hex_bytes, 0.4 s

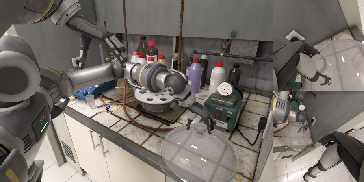R -91 118 394, 0 100 0, 100 0 10, 81, tips 13 -10 103, 18 89 104, 3 90 105, -11 90 102, -24 88 86. L 214 437 516, 0 100 0, -96 0 29, 67, tips 13 1 105, 17 -78 107, 4 -80 105, -11 -81 103, -24 -82 89. Camera 574, -3 45 89, 100 6 0

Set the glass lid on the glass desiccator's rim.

80080080080080080000080080080080080080080080080080080080080080080080A80E8878008008002908027CF8107FC7D280D800800800800800800800800800
